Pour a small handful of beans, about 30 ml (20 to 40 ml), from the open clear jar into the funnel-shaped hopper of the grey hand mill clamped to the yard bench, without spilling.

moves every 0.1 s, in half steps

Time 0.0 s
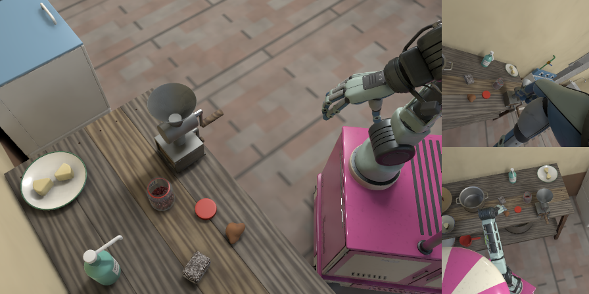C560 R565663361499600500401499513081t513490603i518589604m503590605r489590602l476588586e657675416

R503498500
Rt500499500i500502500
Rt500493497i500508496m500505498r500502499
Rt498486492i500515491m500512493r500508496l500504497
Rt499483489i500518488m500516490r500515490l499508494
Rt498486489i500515489m500515489r500516489l498514487
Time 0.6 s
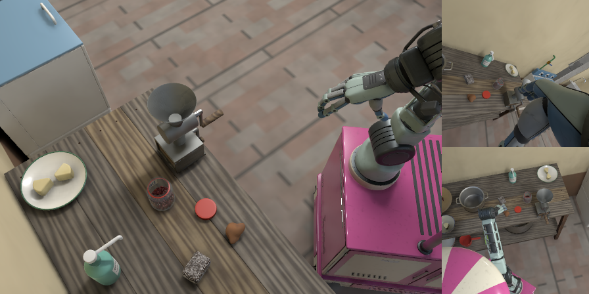C560 R565663361499600500401499513081t511474595i518603597m503603597r489601596l476592583e657675416

Ri500511491m500510492r500510492l498515485
Ri500508492r500508494
Rt500499499i500506494m500502498
Rt502499499i500504495r500503498l499503496
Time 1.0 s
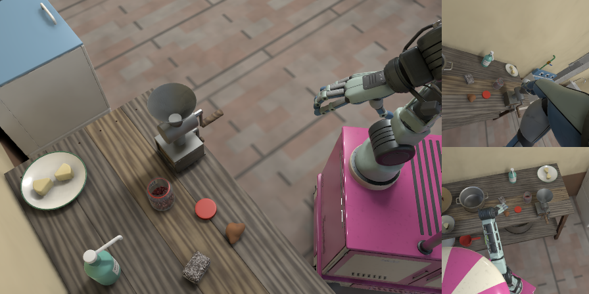C560 R565663361499600500401499513081t511469589i517610592m503610591r489611588l475603572e657675416

Ri501503496
R500500500i501503496
R490510501497504503500i500502496
R479522502497510505500t501500500
R467534504494516508500
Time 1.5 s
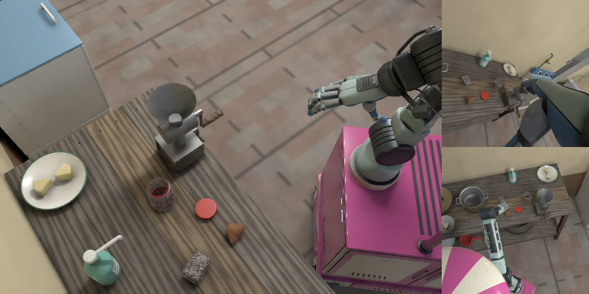C560 R562665361498600499401498516081t512469589i517611590m503610591r489611588l475603572e658675416

R456544503491520511500i500499500
R444556505488526513500l499502497
R436566507487530516500
R431572509487532516500
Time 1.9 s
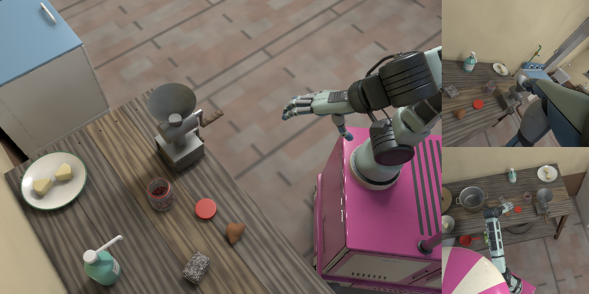C560 R550677362488599492407491535081t513469589i517610590m503610591r489611588l475603572e659675415

R428572508486532517500
R427572507486532517500
R429574506486532517500
R430574507486532517500
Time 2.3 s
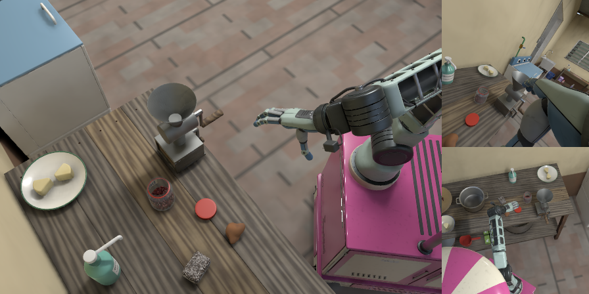C560 R531695364471595486421485559081t513469589i517610590m503610591r489611588l475603572e653675414

R430572507486532517500
R429572506486532517500
R429574506486532517500
R429574506487530516500
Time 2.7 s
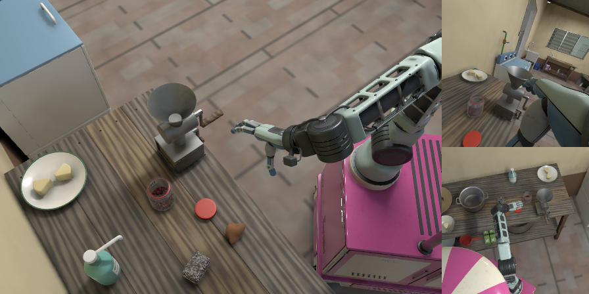C560 R515711365456588485440483578081t513469589i517610590m503610591r489611588l475603572e640675415

R427576507486532514500
R430574504485532516500
R429578506486532517500
R429580506486532517500
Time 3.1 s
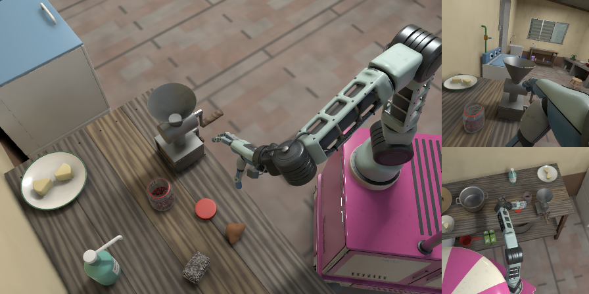C560 R498728367443581488461486591081t513469589i517610590m503610591r489611588l475603572e618678417

R431580506486532517500
R431582506487530516500
R433582504487530516500
R439580505489528515500
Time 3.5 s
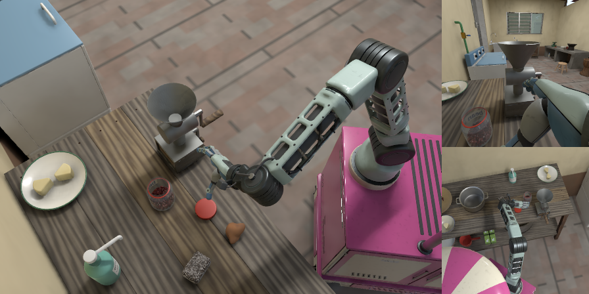C560 R482746368431573495485493599081t513469589i517610590m503610591r489611588l475603572e596685415

R446574504489524512500
R460554502492518509500
R477530501495510507500
R488516502497506505500e476514499
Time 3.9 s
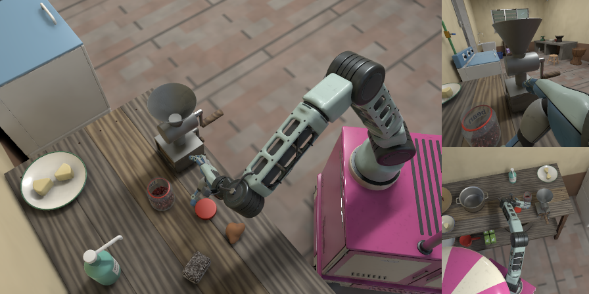C560 R474756369427568499496497600081t513469589i517610590m503610591r489611588l475603572e584692411

R487520500497506503500e489510481
R487520500498506501500e519498439
R489520499497506503500e536494412
R488514502495508504500e536498412
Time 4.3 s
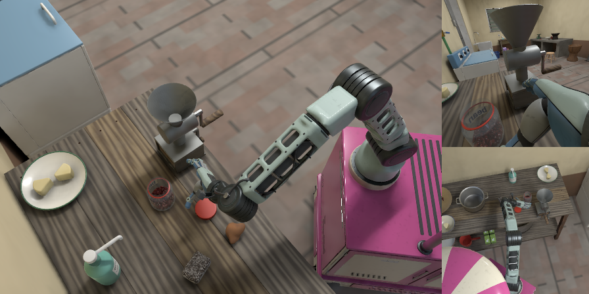C560 R471762369426567501501499600081t513469589i517610590m503610591r489611588l475603572e586693400

R490508503498506504500e524502438
R497498503500502503500e511502475
hold
R504496502
Rt500501501i500497502m500498501r500497502l501499502
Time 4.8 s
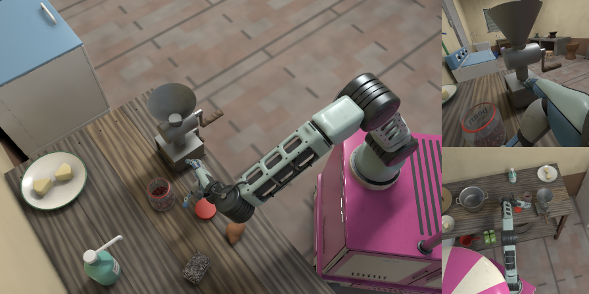C560 R470762369425566502502500600081t513469589i517610590m503610591r489611588l475603572e589693393

R494504500t500508507i500489509m500490508r500489508l502490509
R486514499t500512509i500487509m500488509r500487509l502490509
R475526498i500488508m500488509r500489508l501496504e477520483
R468532496t500507504m500495503r500495503l500498502e472526474
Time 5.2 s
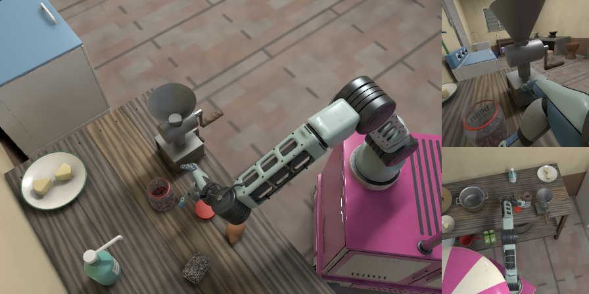C560 R467765369425566502503500600081t513479597i517598599m503599600r489599597l477595580e586696391

R459538495t500504502m500497502r500497502e464532473
R453538498t500501501
R452532496t500505502i500492503m500494502
R457522499t500496498i501500500m500499500
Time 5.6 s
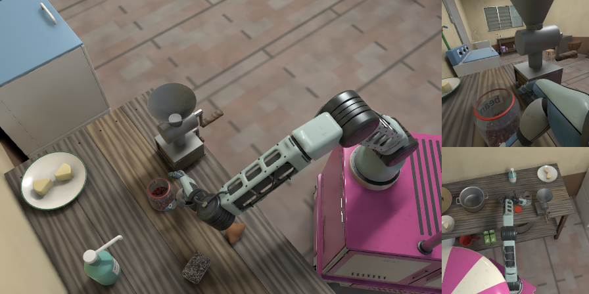C560 R457774368425566502503500600081t513483600i517593601m503595602r489596599l476594581e577703386

R467512502t500501500
R477506501t500499500
R487500500t501501501i500502499
Rt499500500
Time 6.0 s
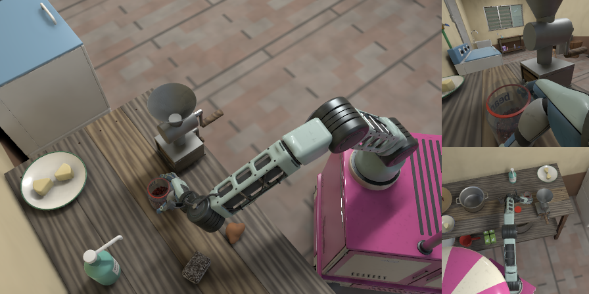C560 R451776368425566502503500600081t513483600i518595601m503595602r489596599l476594581e573707385

Rt499500500
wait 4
R504494502
hold
hold
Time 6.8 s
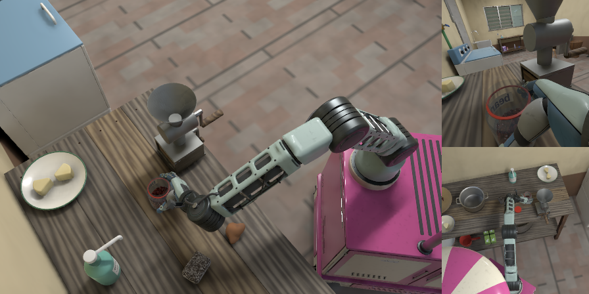C560 R451776368425566502503500600081t512483600i518595600m503595602r489596599l476594581e573707385

hold
Rt500506503i500496503m500496503r500495503l500495504
hold
Rt500506503i500494503m500496503r500495503
Rt500506502i500497501m500495501r500495501l500495503
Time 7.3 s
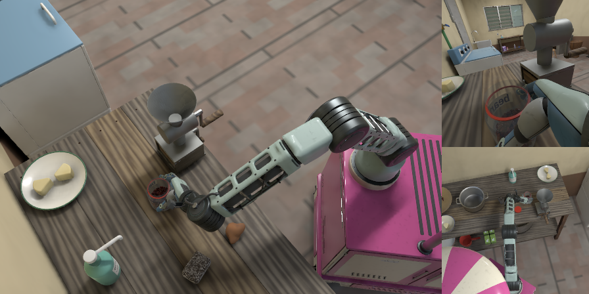C560 R451776368425566502503500600081t512487602i518593603m503592604r489592601l476590585e573707385

Rm500494501r500494500
Rt500504501r500495500
Rt500501501m500495500r500495500
Ri500501500m500495500r500494500
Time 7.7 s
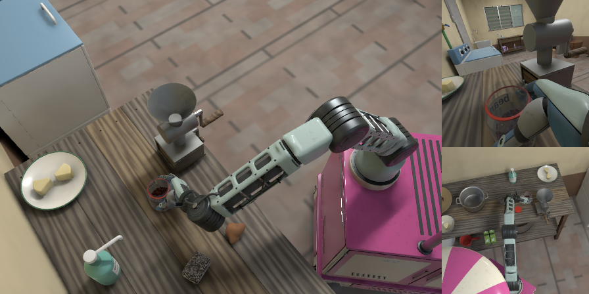C560 R451776368425566502503500600081t512493604i518590603m503586605r490585602l476586587e573707385

Rt500502501m500495500
Rt500505501i500498500m500499500r500501500l500498501
Rt501526503i499487503m500495500l500497502
Rt502546500i499478504m500489500r500500501
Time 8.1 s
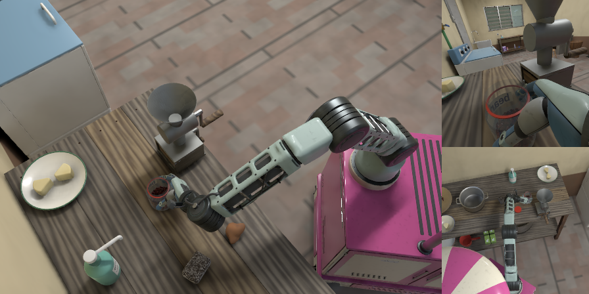C560 R451776368425566502502500600076t513498606i518588604m503585605r489584602l476583588e573707385

Rt503553494i499475503m500483499r500491501
Rt502548493i499474503m500481499r500489501
Rt502548490i499472504m501479499l501498501
hold
